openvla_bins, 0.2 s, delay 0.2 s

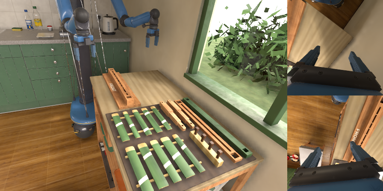R -345 -234 985, -7 85 52, 68 -33 65, 94. L 66 -408 1326, -7 85 52, 68 -33 65, 94. Base. Camera 589, 7 -85 -52

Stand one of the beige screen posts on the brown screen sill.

128 128 128 128 128 128 255 128 128 128 128 128 128 255 115 91 148
